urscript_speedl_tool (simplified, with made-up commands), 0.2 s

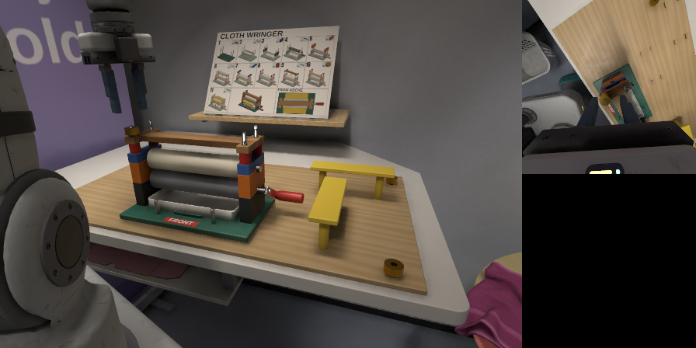R -250 77 570, 1 100 0, 68 -1 73, 39. Camera 299, -1 36 93, 100 2 0

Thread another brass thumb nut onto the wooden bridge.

speedl(in_tool([0.148, 0.108, 0.060, -0.01, 0.01, -1.16]), a=5)
rq_move(165)
